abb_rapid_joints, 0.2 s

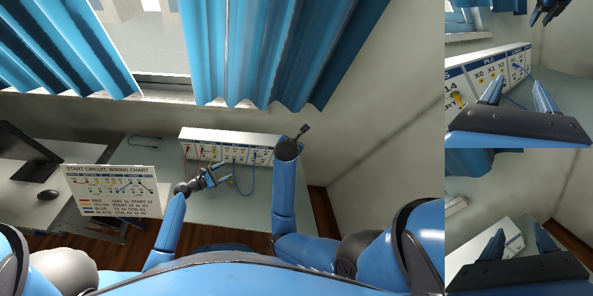R joints 3 5 129 -29 -86 -155, 542 -350 303, 63 -52 -58, -64 -77 0, 60. L joints -12 -10 104 76 -50 90, 478 -40 186, 49 -86 -14, -86 -45 -22, 60. Torso joints 708. Base. Camera 105 -4 847, 61 -3 -79, -5 -100 0
T_ROB_R: MoveAbsJ [3.2,5.4,129.4,-29.1,-86.4,-154.9], vmax, fine, tool0;
T_ROB_R: g_MoveTo 59.8;
T_ROB_L: MoveAbsJ [-12.4,-9.6,104.1,75.5,-49.7,90.3], vmax, fine, tool0;
T_ROB_L: g_MoveTo 60.5;
Set_torso [708.4];
Set_base [0.0,0.0,0.0];

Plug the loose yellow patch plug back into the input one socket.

T_ROB_L: MoveAbsJ [-9.1,-6.8,101.8,71.4,-60.9,93.6], vmax, fine, tool0;
